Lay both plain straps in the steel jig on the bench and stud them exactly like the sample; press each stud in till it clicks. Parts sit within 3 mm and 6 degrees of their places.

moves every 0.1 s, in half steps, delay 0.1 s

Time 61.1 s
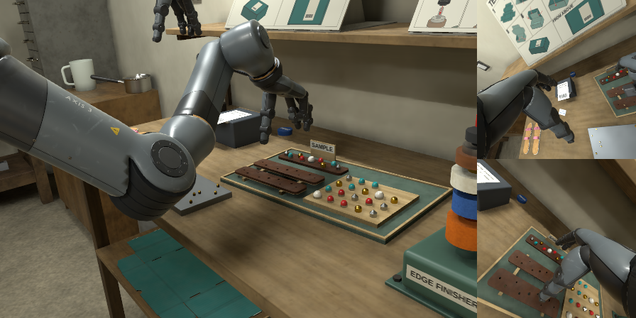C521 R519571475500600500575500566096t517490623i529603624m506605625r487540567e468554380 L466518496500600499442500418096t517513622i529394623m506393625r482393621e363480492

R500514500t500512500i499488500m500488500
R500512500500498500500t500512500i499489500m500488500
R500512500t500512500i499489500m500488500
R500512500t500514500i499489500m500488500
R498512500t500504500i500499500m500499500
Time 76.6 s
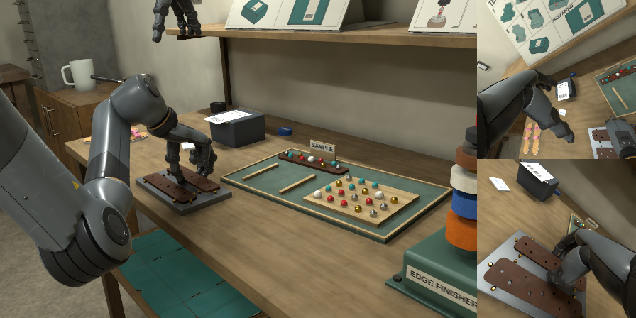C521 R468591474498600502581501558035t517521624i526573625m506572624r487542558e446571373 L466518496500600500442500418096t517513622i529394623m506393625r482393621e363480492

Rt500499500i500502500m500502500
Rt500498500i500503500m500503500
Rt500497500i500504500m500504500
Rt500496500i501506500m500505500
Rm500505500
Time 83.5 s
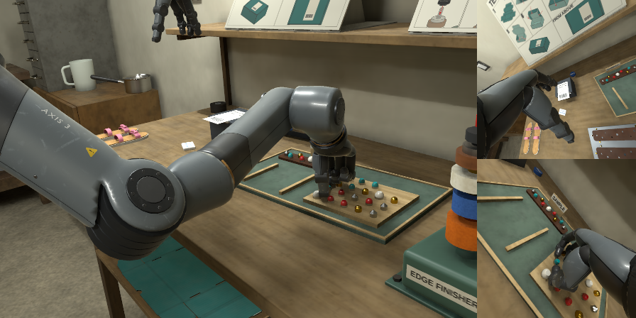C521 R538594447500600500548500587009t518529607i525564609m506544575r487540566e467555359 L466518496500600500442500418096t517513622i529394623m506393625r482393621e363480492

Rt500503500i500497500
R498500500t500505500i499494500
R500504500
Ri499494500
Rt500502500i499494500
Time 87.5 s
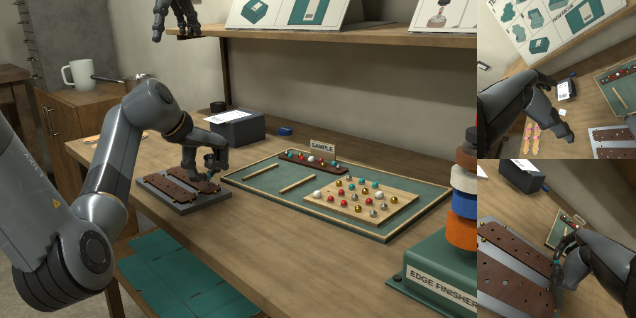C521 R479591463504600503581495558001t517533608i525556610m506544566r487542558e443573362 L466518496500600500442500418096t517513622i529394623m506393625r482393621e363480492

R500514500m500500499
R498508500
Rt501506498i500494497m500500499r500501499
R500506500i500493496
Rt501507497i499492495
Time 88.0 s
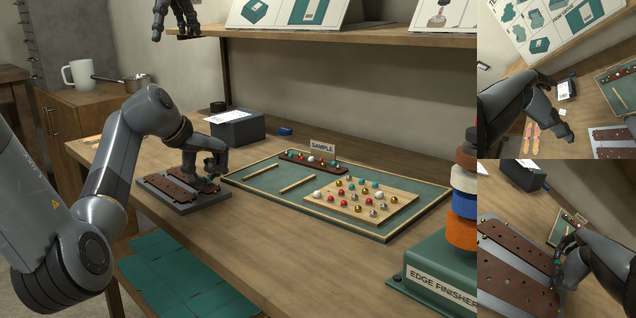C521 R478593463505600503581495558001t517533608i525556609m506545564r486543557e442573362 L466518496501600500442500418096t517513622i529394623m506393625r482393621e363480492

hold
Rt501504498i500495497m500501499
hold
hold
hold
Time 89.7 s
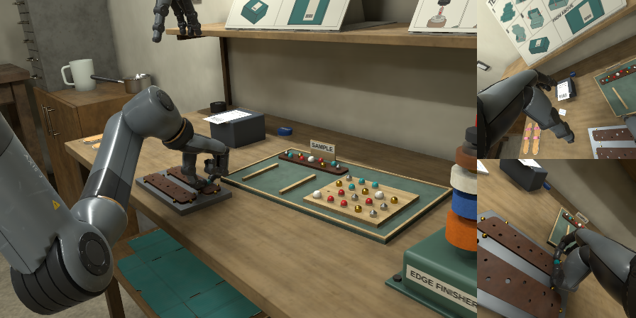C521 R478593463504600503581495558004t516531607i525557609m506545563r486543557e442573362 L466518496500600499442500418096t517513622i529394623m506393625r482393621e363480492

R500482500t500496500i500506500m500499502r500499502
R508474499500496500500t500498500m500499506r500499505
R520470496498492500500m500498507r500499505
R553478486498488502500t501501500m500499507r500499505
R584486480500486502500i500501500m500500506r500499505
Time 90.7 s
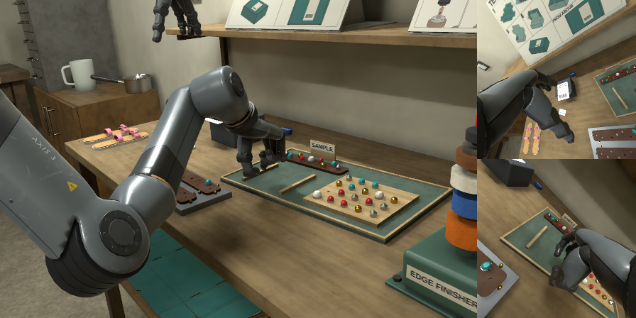C521 R511586456502600501568498574008t517529607i525564609m506544575r487541566e457564359 L466518496501600500442500418096t517513622i529394623m506393625r482393621e363480492

R598500476500486500500
R600500476500486500500
R600500476498486500500
R598500476498484500500
R592504477500484500500
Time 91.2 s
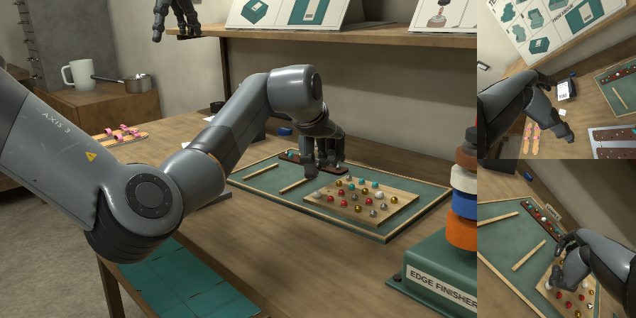C521 R538586449501600500556500583008t517529607i525564609m506544575r487541567e468554361 L466518496500600500442500418096t517513622i529394623m506393625r482393621e363480492

R570512483500488500500
R541518489500492500500
R516514495
R504504498
hold
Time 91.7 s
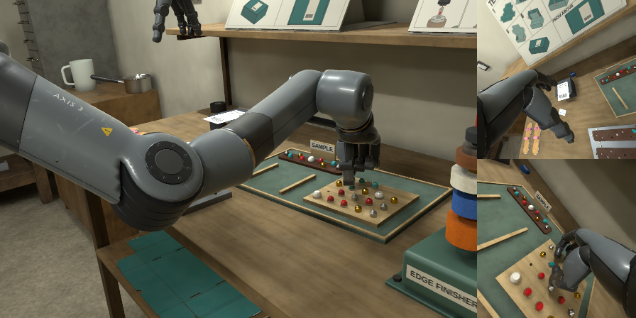C521 R549589447500600500550500586008t517529607i525564609m506544575r487541567e472550365 L466518496500600500442500418096t517513622i529394623m506393625r482393621e363480492

hold
hold
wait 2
R500502502
hold
hold
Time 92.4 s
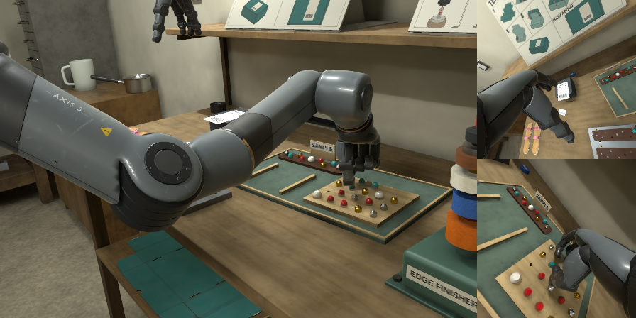C521 R549590447500600500550500586008t517529607i525564609m506544575r487541567e472550366 L466518496500600500442500418096t517513622i529394623m506393625r482393621e363480492

hold
R498514500
R498528500500498500500t500502500i500497500
R500526500t500504500i500495500
R502512500i500495500
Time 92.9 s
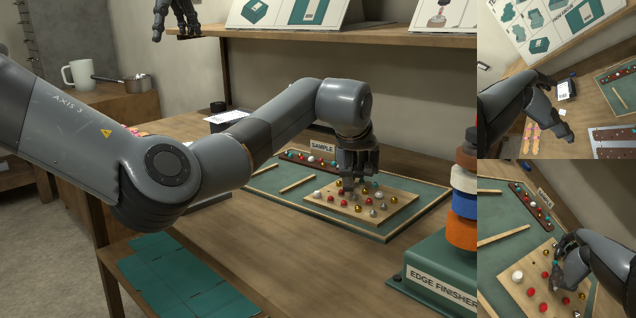C521 R549594447500600500550500587005t517531607i525561609m506544575r487541567e472551366 L466518496500600500442500418096t517513622i529394623m506393625r482393621e363480492

R500504500t500503500i500495500
Rt500502500i500495500
Rt500497500i500495500
Rt500500499i500498498
Rt501503498i500497497m500500498r500500498
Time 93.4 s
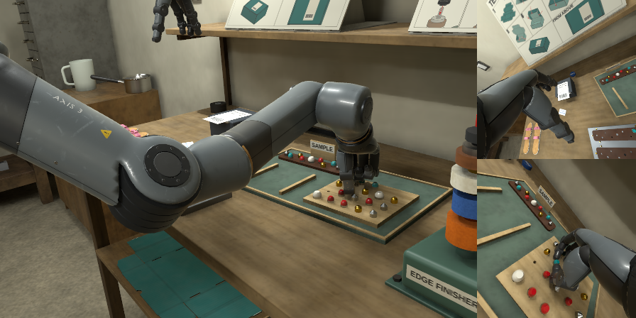C521 R549594447500600500550500587002t517531608i525556610m506544575r487541567e472551366 L466518496500600500442500418096t517513622i529394623m506393625r482393621e363480492

Rt501506497i500496496m500500497r500500497
Rm500500497r500500497
Rt501506499i500494498m500500497r500500497
Rm500500497r500500497
R498496498m500500497r500500497
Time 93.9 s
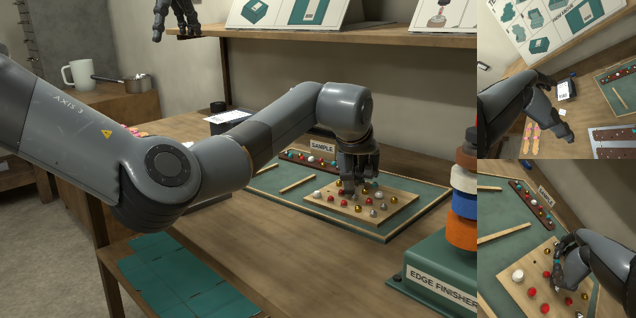C521 R549594447500600500550500587000t517533607i525556609m506544570r487541562e472551366 L466518496500600500442500418096t517513622i529394623m506393625r482393621e363480492

Rt501505498i500494496m500500497r500500497
R500500498
Rm500500497r500501497
hold
Rm500500497r500501498
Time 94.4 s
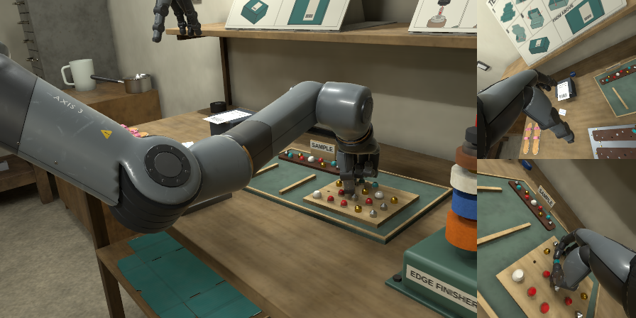C521 R549594447500600500550500587000t517534607i525557609m506544565r487542558e472551366 L466518496500600499442500418096t517513622i529394623m506393625r482393621e363480492

hold
R500494500
R500488500
R496476500
R492468499m500501499r500501499
R472468502500502500500
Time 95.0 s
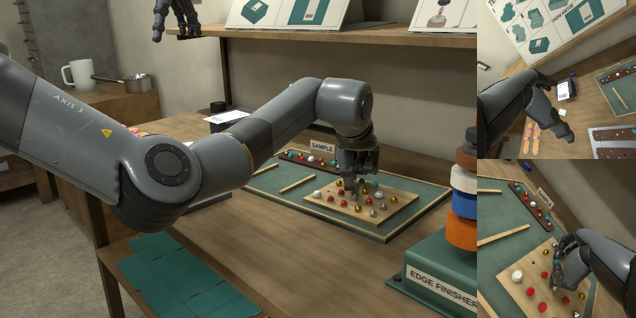C521 R549591447500600500550500587000t517534607i525557609m506544564r487542557e472550365 L466518496500600499442500418096t517513622i529394623m506393625r482393621e363480492

R437474507500506500500
R409484511500510500500
R395492512502514500500
R391498512502514500500
R389502511500514500500
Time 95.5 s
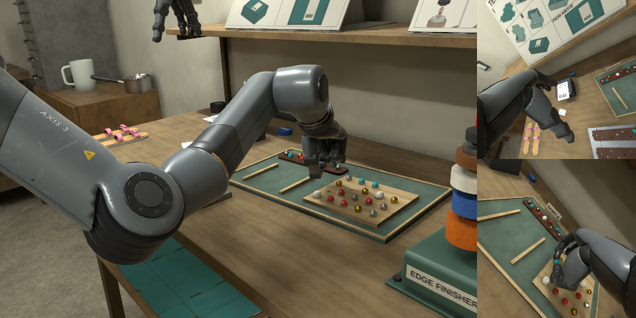C521 R528586449501600501557498582001t517533607i525556609m506545563r486543556e463559355 L466518496500600499442500418096t517513622i529394623m506393625r482393621e363480492

R391502512500516500500
R391500512502516500500
R391500512502514500500
R391500512500514500500
R391500512500516500500
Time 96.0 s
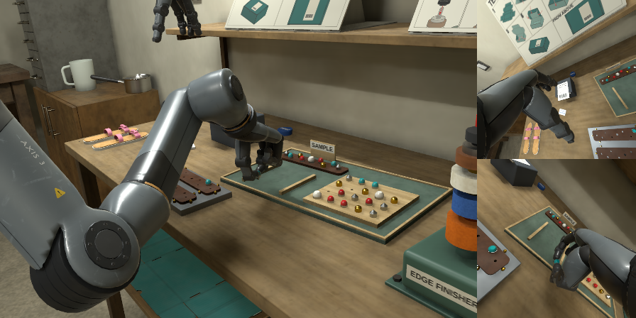C521 R498586452503600502568496573001t517533607i525556609m506545563r486543556e450568352 L466518496500600499442500418096t517513622i529394623m506393625r482393621e363480492

R391502512500516500500e461522505
R395502512500514500500
R405506511500514500500
R427512506500514500500
R456520505500510500500
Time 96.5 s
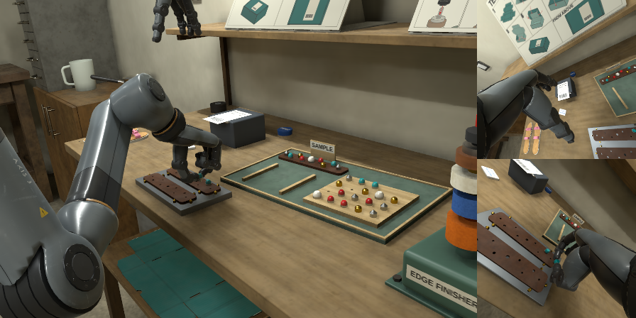C521 R471587454504600503578495562001t517533607i525556609m506545563r486543556e439573354 L466518496500600500442500418096t517513622i529394623m506393625r482393621e363480492

R480520502500506500500
hold
R500502500
R500500500
hold
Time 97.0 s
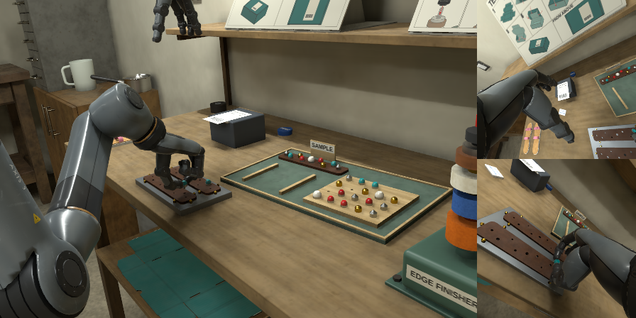C521 R467590455504600503581495559001t517533607i525556609m506545563r486543556e437574354 L466518496500600500442500418096t517513622i529394623m506393625r482393621e363480492

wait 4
R498506500t501507497i499491494m500500501r500500501
R498512500t501508497i499490494
R498516500t501509497i499489494
R498516500t501508497i499490494
Rt502505499i500493496m500500499r500500499
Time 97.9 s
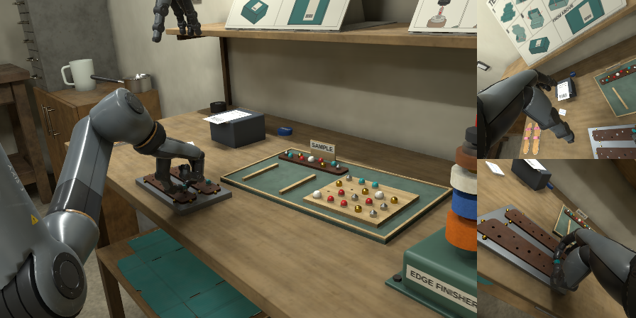C521 R467593455504600503581495558001t516533607i525556609m506545564r486543557e436574353 L466518496500600500442500418096t517513622i529394623m506393625r482393621e363480492

Rt502504499i500494496
R500506500t502505499i499493496
Rt502507498i500492495
Rt502508497i499491494
R500498500t502509497i499490494
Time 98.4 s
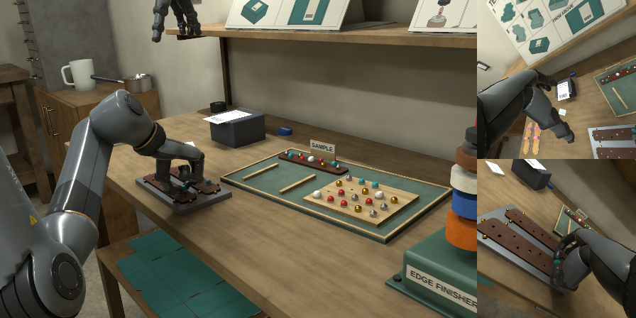C521 R467593455504600503581495558001t517533607i525556609m506545563r486543556e436574353 L466518496500600500442500418096t517513622i529394623m506393625r482393621e363480492

R498492500t502510496
hold
Rt502508497i499491494
R498506500t502505498i500493496
R500512502t502504499i500494497
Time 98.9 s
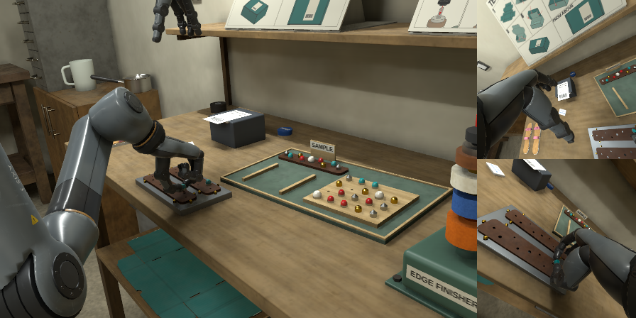C521 R466592455504600503581495559001t517533607i525556609m506545563r486543556e436574353 L466518496500600500442500418096t517513622i529394623m506393625r482393621e363480492

R500510500
hold
R500506500t502506498i500493496
Rt502507498
R500504500t502509497i499491494
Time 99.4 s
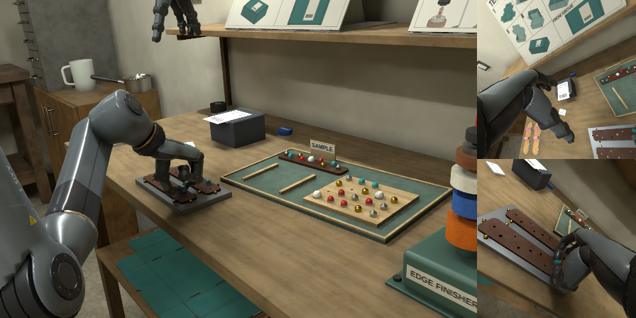C521 R466593455504600503581495558001t517533607i525556609m506545563r486543556e436574353 L466518496500600500442500418096t517513622i529394623m506393625r482393621e363480492

R500498500i499490494
R500492500t502510496
R500492498t502509497i499491494
R500498496t502505498i500494496
R500506498t502504499
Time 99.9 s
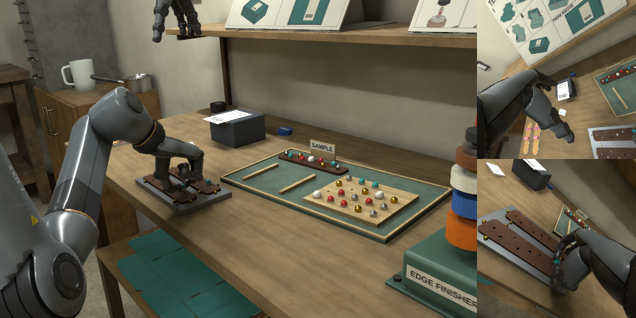C521 R466592455504600503581495559001t517533608i525556609m506545563r486543556e436574353 L466518496500600499442500418096t517513622i529394623m506393625r482393621e363480492

R500512500
R500510500
Rr500500501
Rt501506498
Rt501507498i499493496
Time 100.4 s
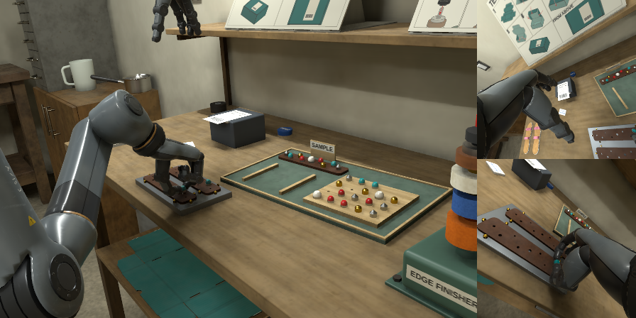C521 R466593455504600503581495558001t517533607i525556609m506545563r486543556e436574353 L466518496500600500442500418096t517513622i529394623m506393625r482393621e363480492

R500504498t501509497i499491495
R500498500t501510496i499490494
R502492502t502510496
R502492504t502509497i499491495
R502496504t502505498i500494496r500500499
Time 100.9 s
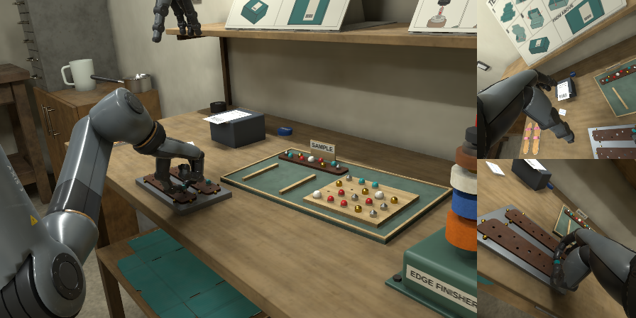C521 R467592455504600503581495559001t517533608i525556609m506545563r486543557e436574353 L466518496500600499442500418096t517513622i529394623m506393625r482393621e363480492

R502506502i500495497
R500512500
hold
R500502500m500500501
hold
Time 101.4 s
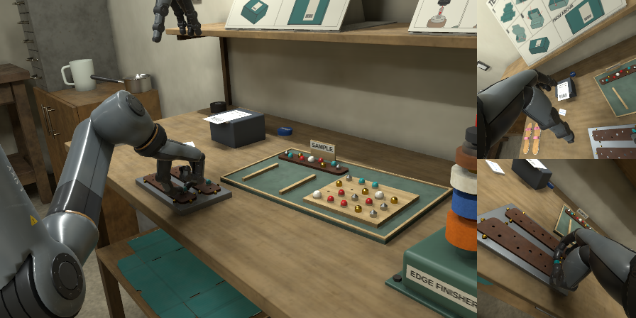C521 R467593455504600503581495559001t517533608i525556609m506545564r486543556e436574353 L466518496500600500442500418096t517513622i529394623m506393625r482393621e363480492

hold
R500506500
R500510500
R500508500
Ri499494496r500500501
Rt501507498i499493496
hold
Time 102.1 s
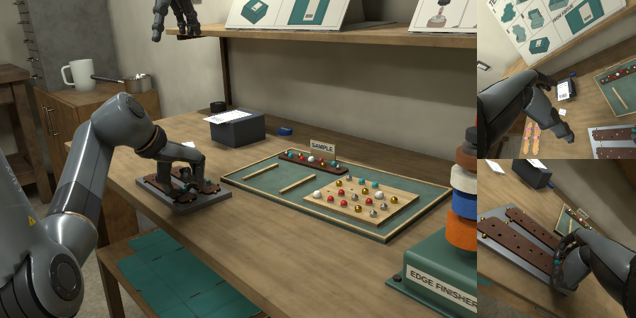C521 R467594455504600503581495559001t517533607i525555609m506545564r486543557e436574353 L466518496500600500442500418096t517513622i529394623m506393625r482393621e363480492

Rt501506498i499494496
R500502500t501502499i500498499
R500500500t500499500i500501500
R500498500t500498500e508498499
R500496500t500498500i500502500
R500490500t500497500i500503500
R502482500t500496500i500504500
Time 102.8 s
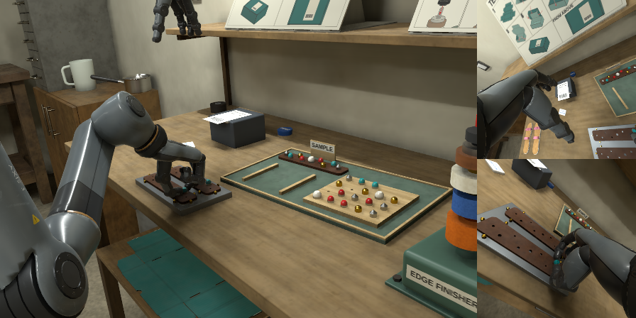C521 R467593455504600503581495559005t517530607i525558609m506545564r486543557e437574353 L466518496500600499442500418096t517513622i529394623m506393625r482393621e363480492

R508472501500496500500t500498500i500506500m500499505r500498504
R520468502500492500500t500501500i500504500m500498507r500499505
R554476502498490500500m500499507r500499505
R586486503498488502500m500500506r500499505
R602494502500486502500m500501504r500499505
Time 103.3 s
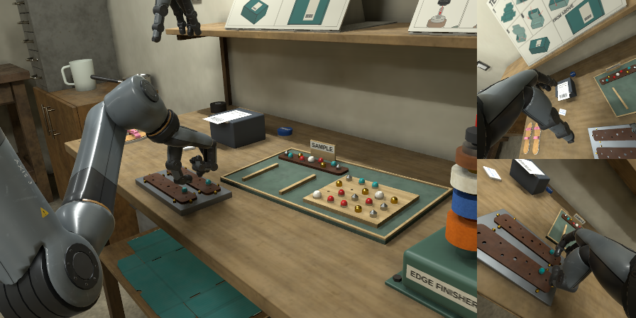C521 R478587456503600502576496565007t517529607i525563609m506543572r487541563e444572355 L466518496501600500442500418096t517513622i529394623m506393625r482393621e363480492

R602498502500486500500
R602498502500486500500
R602498504500486500500m500500501
R602500504500486500500
R602500502500486500500
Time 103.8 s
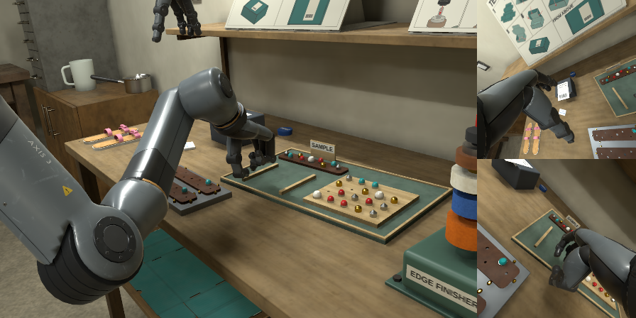C521 R506586457502600502567497575008t517529607i525563609m506544575r487541566e456565358 L466518496501600500442500418096t517513622i529394623m506393625r482393621e363480492

R602500502500488500500
R602500502498488500500
R602500502498486500500
R602502502500486500500
R602504502500486500500
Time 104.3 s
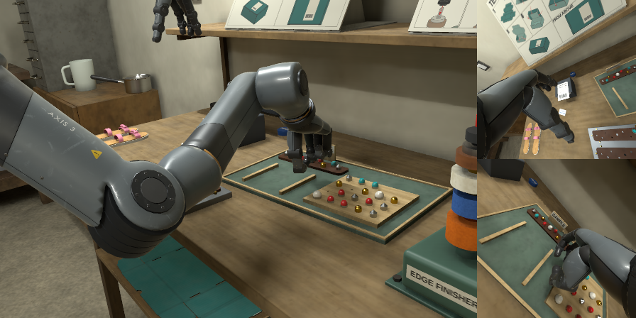C521 R534586458500600501556499583008t517529607i525563609m506544575r487541566e468555366 L466518496500600500442500418096t517513622i529394623m506393625r482393621e363480492

R598506502500488500500
R572512502498490498500
R542520501498492498500
R516516499
R504506498
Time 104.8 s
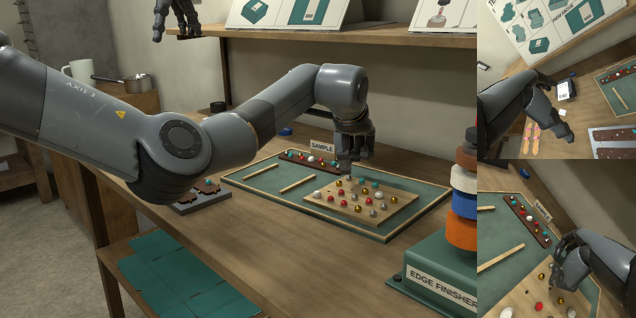C521 R550589458500600500549500587008t517529607i525563609m506544575r487541566e474547376 L466518496500600500442500418096t517513622i529394623m506393625r482393621e363480492

hold
hold
hold
hold
R498516500500498500500
R498530500t500502500i500497500
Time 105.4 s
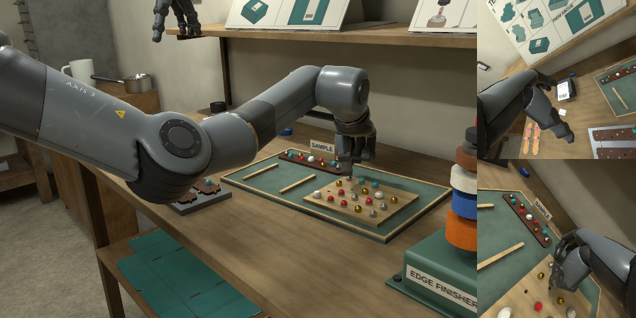C521 R550591458500600500548500588008t517529607i525563609m506544575r487541566e474547376 L466518496500600500442500418096t517513622i529394623m506393625r482393621e363480492

R500526500t500504500i499495500
R502510500
R500502500t500503500i499495500
Ri499495500
Rt500499500i500499499
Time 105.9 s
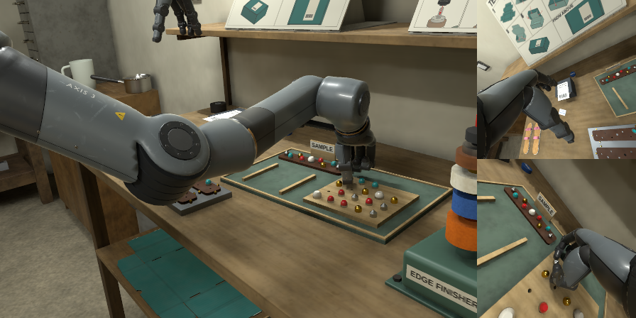C521 R551594458500600500548500588001t517533608i525557610m506544575r487541566e474547377 L466518496500600500442500418096t517513622i529394623m506393625r482393621e363480492

Rt501501499i500498498m500500498r500500499
Rt502504498i500496497m500500497r500500497
Rt501505498m500500497
Rt501506498i500494498m500500497r500500497
Rm500500497r500500497
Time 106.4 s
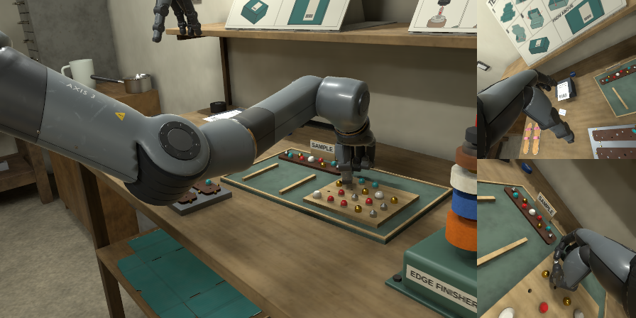C521 R551595458500600500548500588001t517533607i525557609m506544572r487541564e474547377 L466518496500600500442500418096t517513622i529394623m506393625r482393621e363480492

Rm500500497r500500497
Ri500494496m500500497r500500497
R500498500t501506498m500500497r500500497
R500492500
R498484500m500500497r500501498
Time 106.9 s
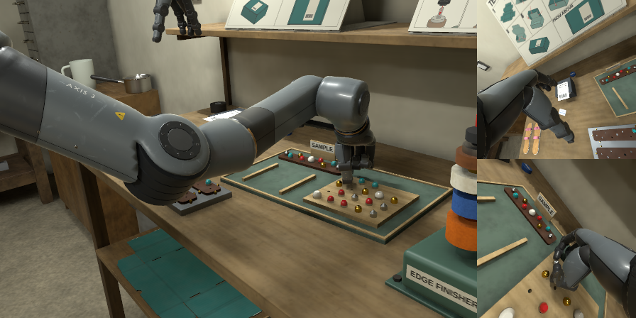C521 R551594458500600500548500588000t517534607i525556609m506544567r487541559e474547377 L466518496500600499442500418096t517513622i529394623m506393625r482393621e363480492

R496472500
R486466499500502500500t501504499i500495498m500501498r500501499
R454470500500506500500t501502499i500497498r500501500
R420480500500510500500m500500501r500500501
R400490500502512500500m500500502r500500502
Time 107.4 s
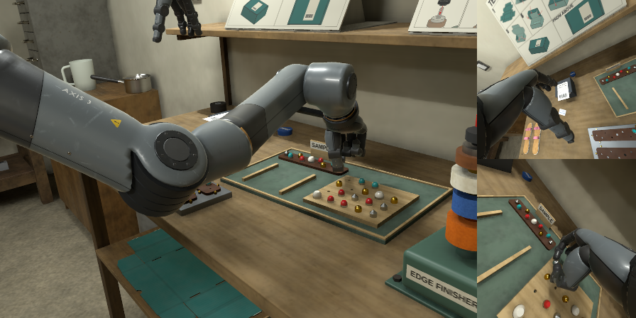C521 R541587458501600500552499586001t517533607i525556609m506545564r487542558e471551370 L466518496500600499442500418096t517513622i529394623m506393625r482393621e363480492

R392496502502516500500t501503499i500496498r500500501
R390500501502518500500t501504499
R390502501502518500500t501505498i500495497m500500499r500500499
R390502501500518500500i500494497m500500498r500501498
R390500501500520500500t501506498
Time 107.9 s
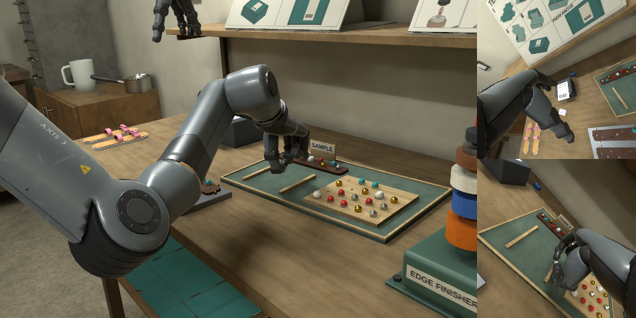C521 R512586458502600502565497576001t517533607i525556609m506545565r487542558e459563359 L466518496500600499442500418096t517513622i529394623m506393625r482393621e363480492

R390500501500520500500
R392502500500518500500i499493496m500500499
R400506500500518500500e458524495
R412508501502518498500
R438516501502514498500
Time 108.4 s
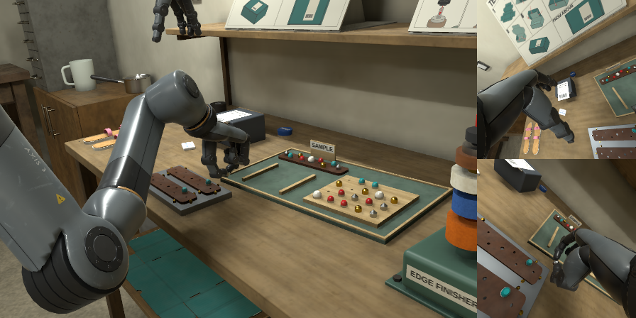C521 R484587458504600503578495563000t517534607i525556609m506545563r486543557e446571357 L466518496500600499442500418096t517513622i529394623m506393625r482393621e363480492

R466522501500512500500
R488516501i499494497
Rt501503499i500496498
Rm500500502r500499501
Rm500500503r500499502
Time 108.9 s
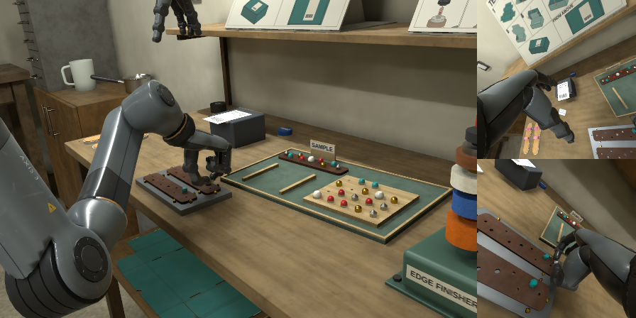C521 R480590458505600503581495558000t517534607i525556610m506545564r486543557e443572357 L466518496500600499442500418096t517513622i529394623m506393625r482393621e363480492

R498500500
R498506500t501504499i499495497m500500501
R496512502m500500499r500500499
R498516500m500500498
R500514500r500501498
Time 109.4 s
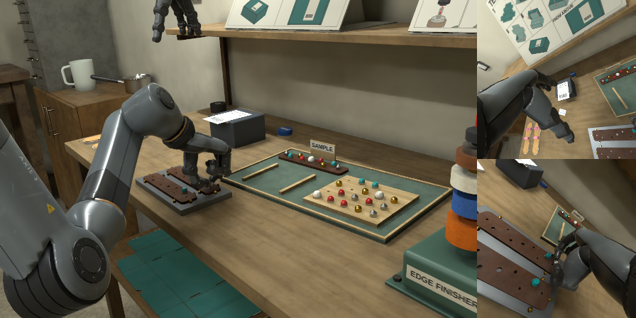C521 R480592458504600503581495558001t517533607i525556610m506545565r487542558e442572357 L466518496500600499442500418096t517513622i529394623m506393625r482393621e363480492

R500508500
Rm500500499
hold
hold
R500506500
R500510500
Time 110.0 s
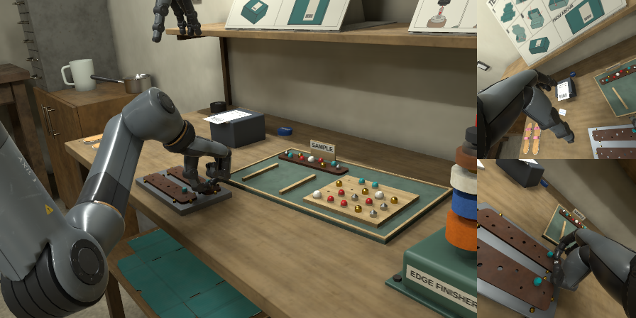C521 R480594458505600503581494558000t517533607i525556609m506545564r486543557e442572357 L466518496500600500442500418096t517513622i529394623m506393625r482393621e363480492

R500510500t502505498
Rt502506498i500494496
Rt502507498i500493496
Rt502508497i499492495
Rt501506498i499493497
R500504500t501502499i500498499
R500500500t500499500i500501500
R500498500t500498500
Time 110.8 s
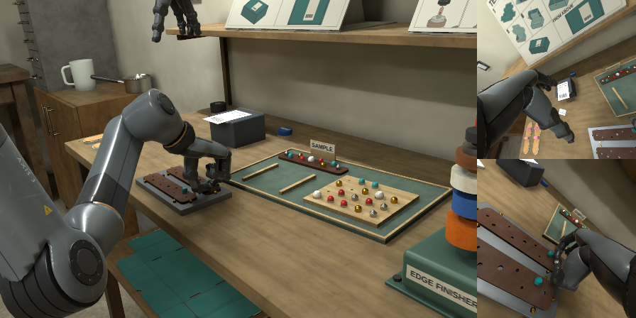C521 R480594458504600503581495558001t516533607i525557609m506545564r486543557e442573357 L466518496500600500442500418096t517513622i529394623m506393625r482393621e363480492

R500496500t500498500i500502500
R500490500t500497500i500503500
R502482500t500496500i500504500
R508472497500496500500t500498501i500505500m500499505r500498504
R521468494498492502500t501500501m500500506r500498506
